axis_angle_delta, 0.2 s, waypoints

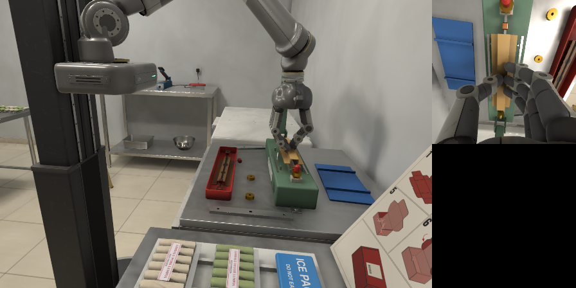R 613 -6 124, 5 0 -100, -100 1 -5, 0, tips 0 -14 176, 30 9 178, 0 9 178, -30 9 178. Base. Camera 471 -794 366, -9 94 -32, 99 11 3

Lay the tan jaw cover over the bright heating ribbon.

position: -0.1 0.0 -0.6; thumb: 0.0 2.3 -1.2; index: 0.0 -1.2 -0.6; middle: 0.0 -1.2 -0.6; ring: 0.0 -1.1 -0.5
base: 0.0 0.0 0.0
